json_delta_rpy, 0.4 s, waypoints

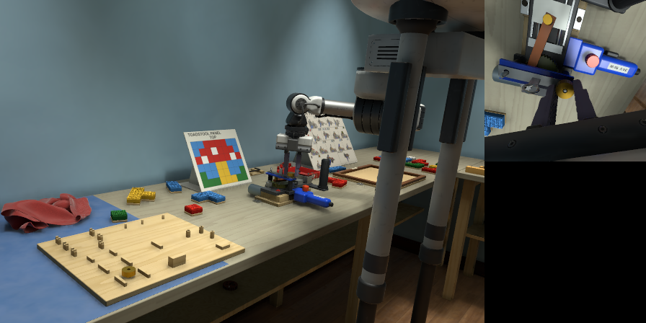R 559 -77 108, 0 1 -100, -85 -53 0, 24. Base. Camera -254 925 397, 71 -68 -20, -68 -73 7

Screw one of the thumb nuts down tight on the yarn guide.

{"arm": {"position": {"x": 1.2, "y": -0.6, "z": 0.0}, "rotation": {"roll": -0.4, "pitch": 0.2, "yaw": -11.2}, "grip": 0.31}}
